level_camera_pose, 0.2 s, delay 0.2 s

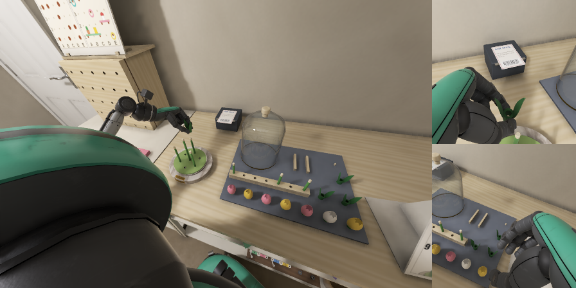R 359 216 74, -41 91 12, 29 0 96, 30, tips 15 24 125, 21 69 126, 4 70 125, -12 70 122, -28 72 109. L -145 347 456, 57 79 -22, -38 1 -93, 3, tips 16 -34 124, 16 -59 125, 7 -45 63, -10 -43 56, -22 -41 51. Base. Head 42 38. Camera 500, -7 70 72, 100 10 0
R590554268459591512529500596030t500500500i500500500m500500500r500500500l500500500 L464587364557579478462501407003t500500500i500500500m500500500r500500500l500500500 B500500500 E500500

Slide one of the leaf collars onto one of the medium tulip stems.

R590554269459591512529500596030m500499500 L461589361557579477461501408000t501496499i501505499m500500501r500500501l501500500
